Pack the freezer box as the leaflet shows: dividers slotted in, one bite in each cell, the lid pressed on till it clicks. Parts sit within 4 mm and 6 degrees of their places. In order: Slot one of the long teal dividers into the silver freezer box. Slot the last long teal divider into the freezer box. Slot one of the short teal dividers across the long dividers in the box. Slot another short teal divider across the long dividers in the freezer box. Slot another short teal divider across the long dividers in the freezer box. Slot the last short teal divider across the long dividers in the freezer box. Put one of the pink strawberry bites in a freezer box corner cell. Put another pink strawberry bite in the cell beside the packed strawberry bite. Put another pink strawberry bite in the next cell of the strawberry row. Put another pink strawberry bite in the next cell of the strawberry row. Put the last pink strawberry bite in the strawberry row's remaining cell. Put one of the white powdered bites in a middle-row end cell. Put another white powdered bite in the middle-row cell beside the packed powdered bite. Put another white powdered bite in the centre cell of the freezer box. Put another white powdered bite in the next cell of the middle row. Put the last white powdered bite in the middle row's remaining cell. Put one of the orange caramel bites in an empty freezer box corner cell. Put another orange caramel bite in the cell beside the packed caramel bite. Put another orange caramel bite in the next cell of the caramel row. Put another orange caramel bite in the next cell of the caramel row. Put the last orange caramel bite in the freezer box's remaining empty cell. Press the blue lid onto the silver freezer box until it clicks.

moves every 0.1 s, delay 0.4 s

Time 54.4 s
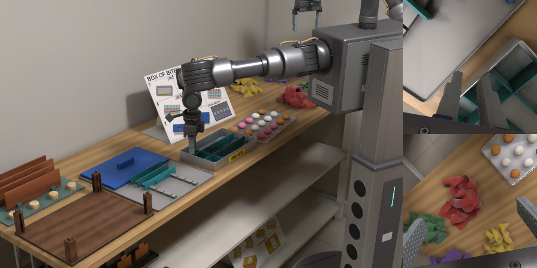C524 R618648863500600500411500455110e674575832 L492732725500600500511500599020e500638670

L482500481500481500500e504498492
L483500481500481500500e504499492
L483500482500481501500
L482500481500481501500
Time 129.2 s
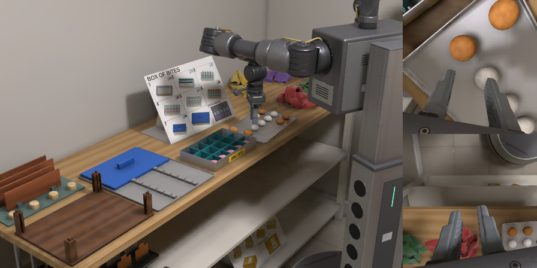C524 R673671838500600500458500409020e732583838 L558733805500600500487500599037e514637770

hold
L500499500
hold
hold
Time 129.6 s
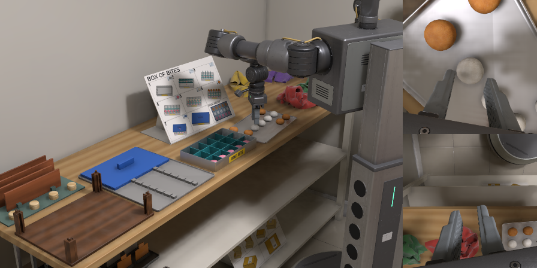C524 R673672838500600500458500409020e732583838 L560737810500600500487500599037e519640775

L500507500500500500510
L500515500
L500517500
L500513500e503507502
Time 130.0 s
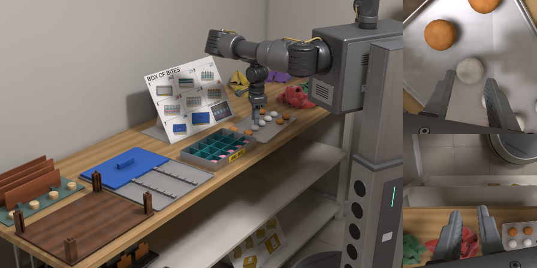C524 R673672838500600500458500409020e732583838 L560737810500600500487500599037e519640775

L500507500e502501502
Le501501501
hold
hold
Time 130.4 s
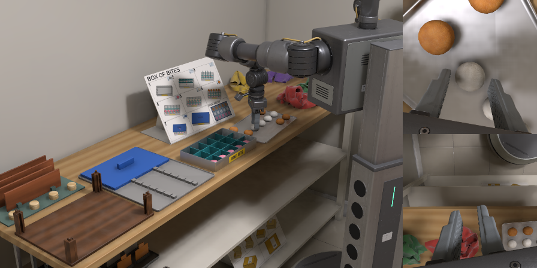C524 R673672838500600500458500409020e732583838 L560742811500600500487500599047e520644775

hold
L500500500500500500484
L500500500
hold
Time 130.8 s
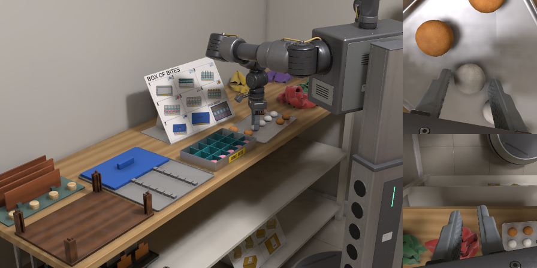C524 R673671838500600500458500409020e732583838 L560743811500600500487500599047e520644776

hold
hold
hold
hold
hold
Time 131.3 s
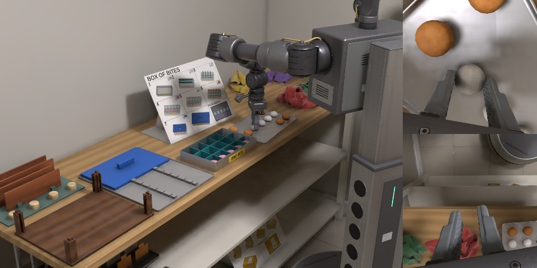C524 R673672838500600500458500409020e732583839 L560743811500600500487500599035e520644776

L500484499
L497469496
L488463485
L478470470
L469481459e469484461
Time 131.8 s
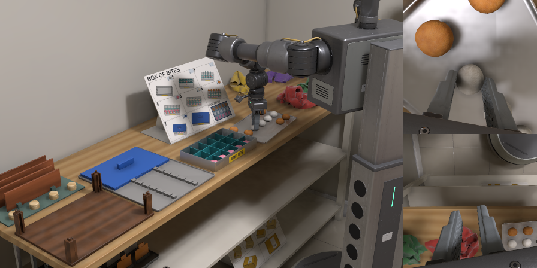C524 R673672838500600500458500409020e732583839 L560743810500600500487500599032e520644776

L465491455e468489455
L465497454
L466499454
L465499454
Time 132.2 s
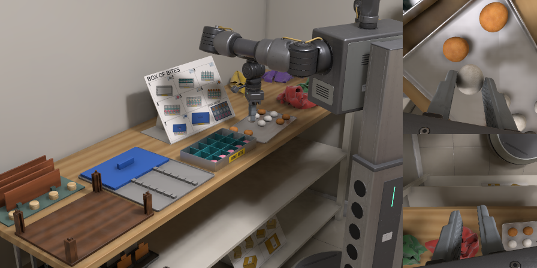C524 R673672838499600500458500409020e732583839 L554729802500600501487499599032e513636769

L465500453
L465501453
L466501454e486501438
L465500454e491500437
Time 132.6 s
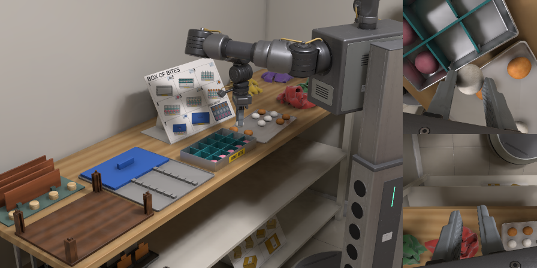C524 R673672838500600500458500409020e732583838 L539728783500600500487500599032e501633749

L465499454e495502434
L465500454e500504434
L465501454e504506434
L466505455e509508439
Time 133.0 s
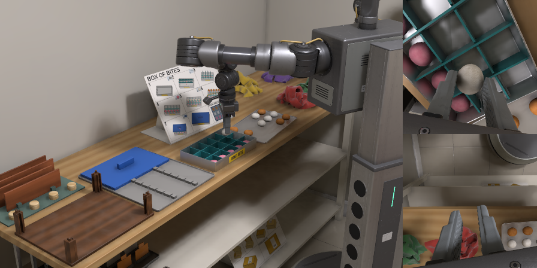C524 R672672838500600500458500409020e733583838 L525728764500600500487500599032e493634723

L469509458
L477514469
L486517481
L493513492
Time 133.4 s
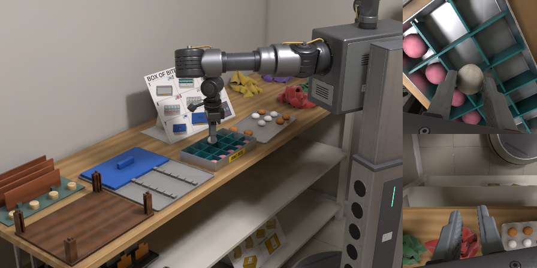C524 R673672838500600500458500409020e732583839 L510728745500600500487500599032e493635695

hold
L500500500
hold
hold
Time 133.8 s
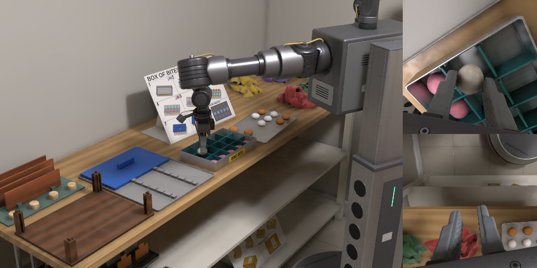C524 R673671838500600500458500409020e733583838 L502734733500600500487500599032e496639679

hold
hold
L501502500
L501504500
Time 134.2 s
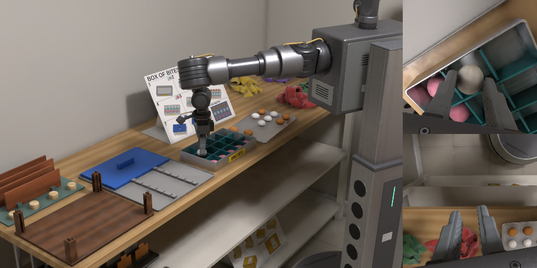C524 R673671838500600500458500409020e732583838 L502735733500600500487500599032e496639679

L501505500
L500505500
L500505500
L500506500
L500506500
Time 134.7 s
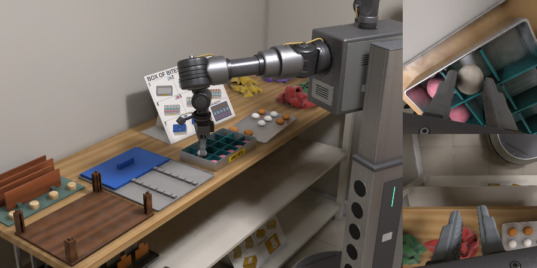C524 R673671838500600500458500409020e732583838 L502736733500600500487500599032e496639679

L500505500
L500505500
L500505501
L500505501
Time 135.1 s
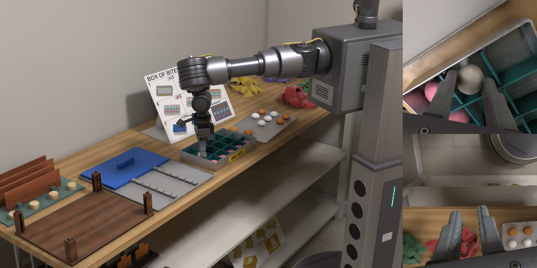C524 R673671838500600500458500409020e732583838 L502738733500600500487500599032e496640680

L500505500
L500505499
L500505500
hold
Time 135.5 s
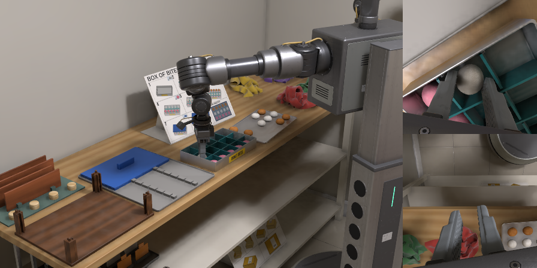C524 R673671838500600500458500409020e732583838 L502741733500600500487500599032e496640681

hold
hold
L501500500500500500505
hold
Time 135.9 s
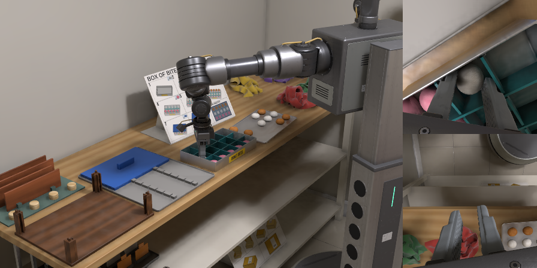C524 R673671838500600500458500409020e732583838 L502743733500600500487500599032e495640682

hold
hold
L500491500
L500476500
L507469510
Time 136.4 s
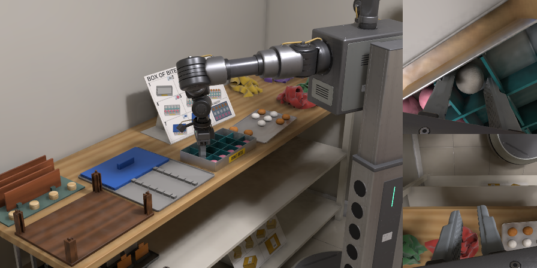C524 R673671838500600500458500409020e732583838 L502743733500600500487500599037e495640682

L520475526
L530486540
L534495547
L535499548
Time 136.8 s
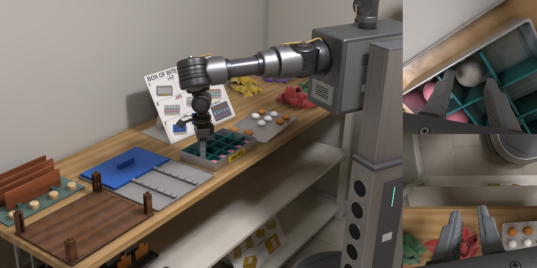C524 R672672838500600500458500409020e732583838 L502737733500600500487500599037e496640680

L535500547
L535500546
L536499547
L535500547e512498565
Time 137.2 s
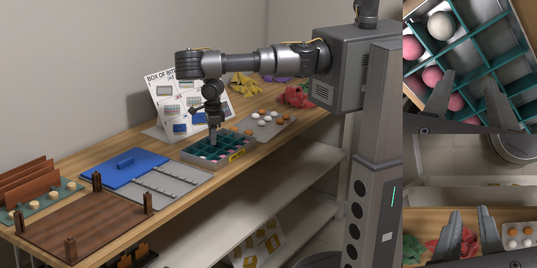C524 R673672838500600500458500409020e732583838 L514731750500600500487500599037e492637696

L535500548
L535500548
L535500546
L535499546
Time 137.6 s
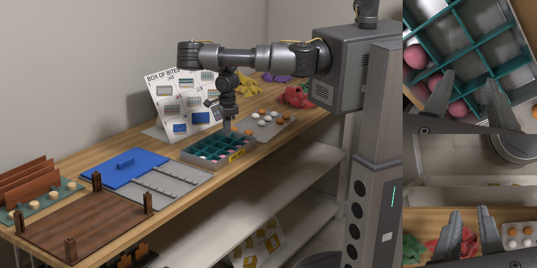C524 R673671838500600500458500409020e732583838 L529731769500600500487500599037e493638724

L535499547e530499551
L535499548e533498549
L535500547
L535501547
